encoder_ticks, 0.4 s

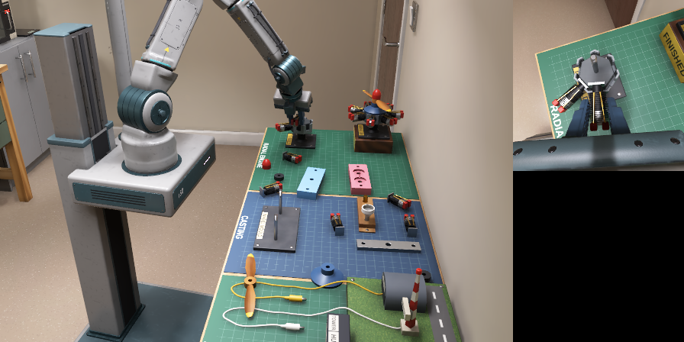R joints -68 30 -36 122 78 38 67, 396 365 906, 4 48 -88, 100 -9 0, 25. Torso joints 502. Base. Camera 692 -1147 1530, -24 85 -47, 96 27 -1
1273,2392,1641,3439,2938,2480,2813,25,502,0,0,2048

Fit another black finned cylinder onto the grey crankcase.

1282,2400,1650,3445,2959,2476,2789,0,502,0,0,2048
